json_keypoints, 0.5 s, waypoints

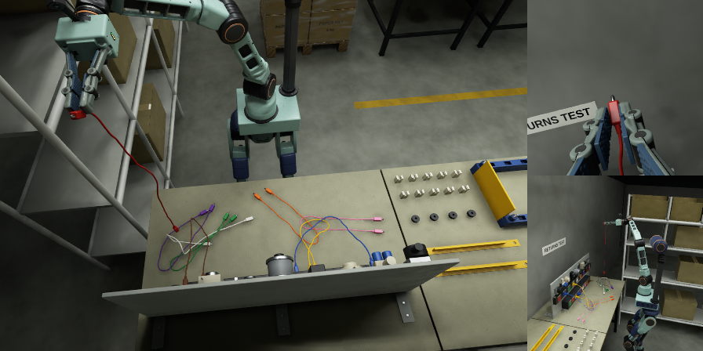R 553 -351 765, 99 1 -17, 1 -100 0, 13. Base. Camera 993 -42 1164, -53 2 -85, 9 100 -3
{"arm": {"points": [434.6, -352.7, 784.8, 552.7, -334.9, 764.5, 553.1, -367.6, 764.5]}, "base": [0.0, 0.0, 0.000]}

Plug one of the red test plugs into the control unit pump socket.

{"arm": {"points": [447.3, -226.5, 783.9, 559.1, -203.3, 745.7, 561.4, -223.2, 745.7]}, "base": [0.2, 0.0, 0.000]}
